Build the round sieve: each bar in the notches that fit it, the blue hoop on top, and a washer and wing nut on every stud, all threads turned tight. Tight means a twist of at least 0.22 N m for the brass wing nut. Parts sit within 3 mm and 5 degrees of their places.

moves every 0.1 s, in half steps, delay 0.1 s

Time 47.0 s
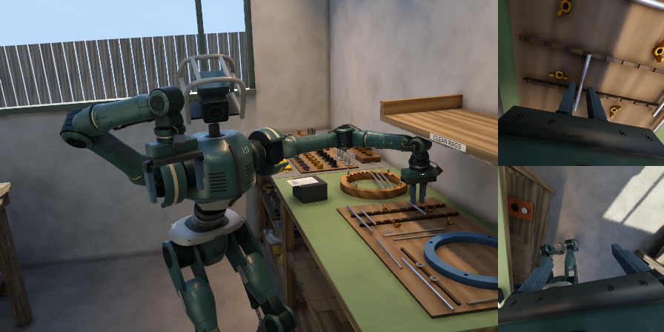C516 R452584472500600499419500441110e388548506 L641650590500600500401500487022e588597643

L500526498
L500516500
hold
L500500500
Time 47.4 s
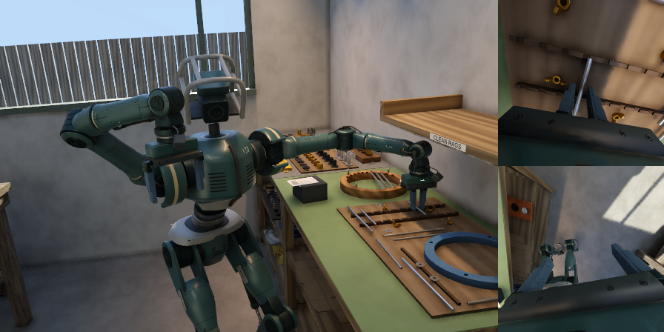C516 R452584472500600499419500441110e388548506 L642654590500600500401500487022e588598642

hold
L500498500500500500478
hold
L500500500
hold
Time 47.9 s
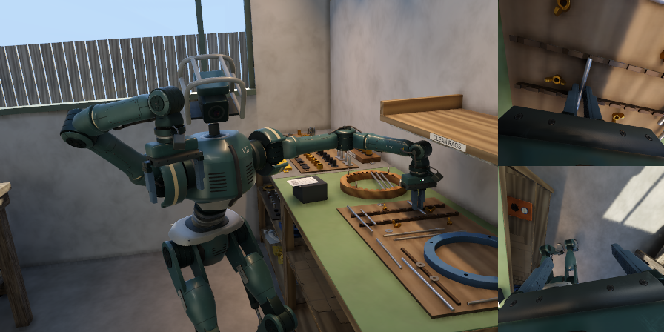C516 R452584472500600499419500441110e388548506 L642654590500600500401500487008e588598642

hold
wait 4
L502482504
L505466514500502498500
L515466541500504494500
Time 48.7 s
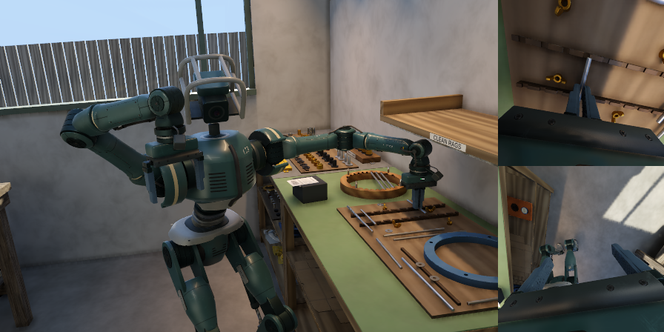C516 R452584472500600499419500441110e388548506 L642652590500600500401500487007e588598642

L524478569501504492500
L532490590501506490500
L534494600503508490500
L531494604503508490500
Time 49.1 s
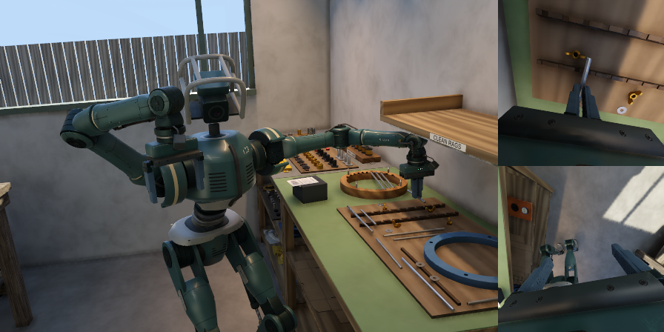C516 R452584472500600499419500441110e388548506 L647648605506600501401506491007e586598650

L531494606503506488500
L527494607503506488500
L523494607505508488500
L517494605505508488500
